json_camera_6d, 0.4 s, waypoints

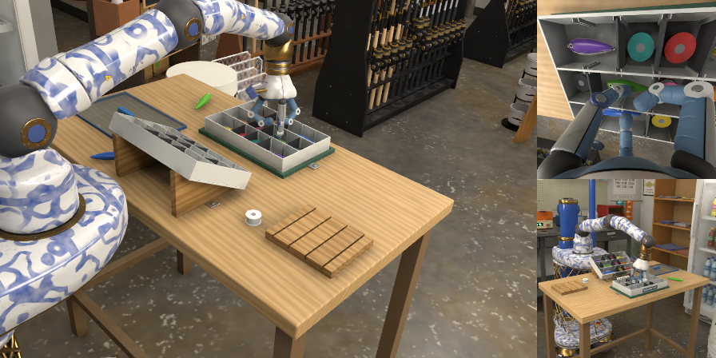R 22 -112 1322, 0 94 34, -27 -32 91, 9, tips 0 0 146, 16 10 108, -16 9 109. Base. Camera 647, 6 -84 -53
{"arm": {"position": [0.022, -0.112, 1.322], "rotation": [-0.962, 0.091, -0.256, -0.272, -0.324, 0.906], "gripper": 0.009, "thumb": [0.000, 0.000, 0.146], "index": [0.016, 0.010, 0.108], "middle": [-0.016, 0.009, 0.109]}, "base": [0.000, 0.000, 0.000]}

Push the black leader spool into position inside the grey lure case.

{"arm": {"position": [0.025, -0.111, 1.321], "rotation": [-0.963, 0.091, -0.255, -0.271, -0.324, 0.906], "gripper": 0.009, "thumb": [0.000, 0.000, 0.146], "index": [0.017, 0.010, 0.108], "middle": [-0.017, 0.009, 0.109]}, "base": [0.000, 0.000, 0.000]}
